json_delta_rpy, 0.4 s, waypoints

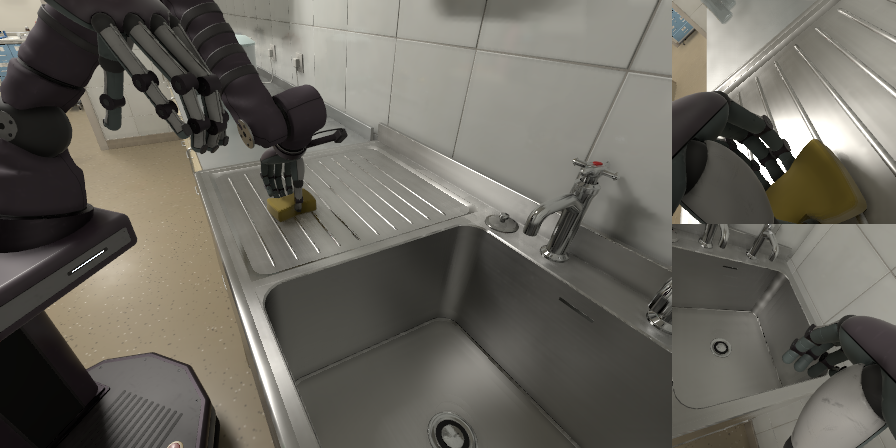R 484 79 1184, 0 0 -100, 100 0 0, 114, tips 15 -24 137, 21 109 141, 4 109 141, -13 110 136, -28 111 118. L 462 406 921, -1 0 -100, 71 -70 0, 41, tips 17 -8 140, 21 -64 141, 4 -63 141, -13 -60 136, -27 -60 121. Camera 766 -188 1293, -26 79 -56, 95 32 1

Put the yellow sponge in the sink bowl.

{"right": {"position": {"x": -0.1, "y": 0.0, "z": 0.0}, "rotation": {"roll": 0.1, "pitch": 0.0, "yaw": 0.0}}, "left": {"position": {"x": 57.8, "y": -58.4, "z": -2.3}, "rotation": {"roll": -0.1, "pitch": 0.0, "yaw": -0.2}, "grip": 0.22, "thumb": {"thumb_x": -1.4, "thumb_y": -6.7, "thumb_z": -1.0}, "index": {"index_x": -0.3, "index_y": 3.7, "index_z": -0.5}, "middle": {"middle_x": 0.2, "middle_y": 1.2, "middle_z": -1.0}, "ring": {"ring_x": 0.6, "ring_y": 2.0, "ring_z": -0.8}, "little": {"little_x": 0.0, "little_y": 0.1, "little_z": 0.0}}}
